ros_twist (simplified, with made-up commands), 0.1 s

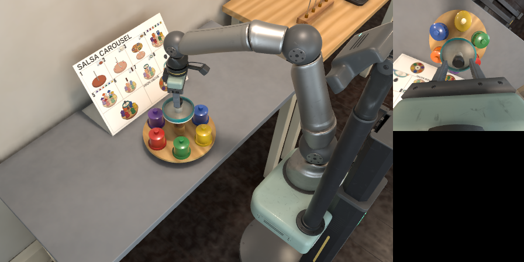R 486 164 228, 0 0 -100, -55 84 0, 52. Base. Camera -180 816 1203, 42 -47 -78, -74 -67 0

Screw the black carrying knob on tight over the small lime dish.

twist: {linear: {x: -0.107, y: -0.040, z: 0.157}, angular: {x: 0.00, y: 0.00, z: 0.00}}
gripper: {position: 0.070}
cmd_vel: {linear: {x: 0.000, y: 0.000}, angular: {z: 0.00}}
